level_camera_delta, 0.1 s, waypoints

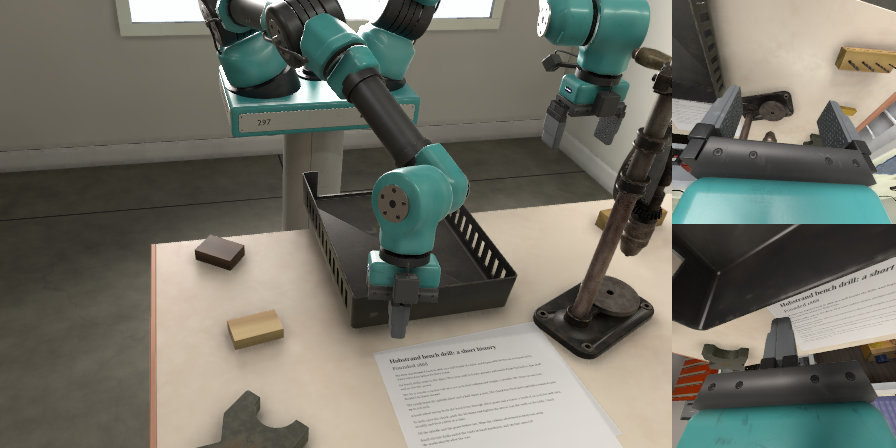R 123 598 601, -1 96 -28, 100 0 0, 0. L 440 433 904, 0 100 0, 97 0 26, 94. Camera 660, 3 58 82, 100 -6 0

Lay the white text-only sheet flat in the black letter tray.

R489519481500506500500 L500500500
